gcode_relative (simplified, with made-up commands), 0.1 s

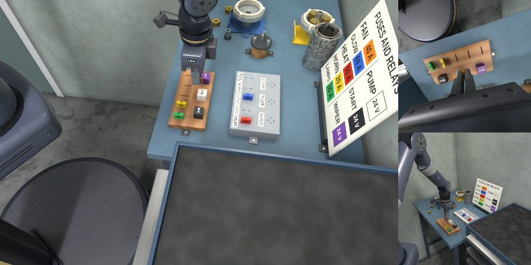R 460 -224 72, -1 1 -100, 84 54 0, 6. Base. Camera 86 -571 605, 40 37 -84, 66 -75 -1

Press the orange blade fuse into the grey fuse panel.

G91 G1 X18.5 Y-12.3 Z-0.9 A0.0 B0.0 C0.0 S0.0
